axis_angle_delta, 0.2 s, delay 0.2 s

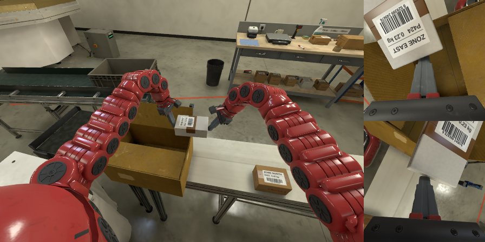R 674 3 306, 8 37 -92, 89 39 23, 0. L 661 187 298, 2 -27 -96, -97 24 -9, 0. Camera 165 21 846, 69 17 -71, 24 -97 0

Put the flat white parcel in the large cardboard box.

right position: -1.8 10.3 -1.7; rotation: 0.30 0.01 -0.95 2.0
left position: -1.1 8.7 -1.7; rotation: -0.45 -0.09 -0.89 2.8
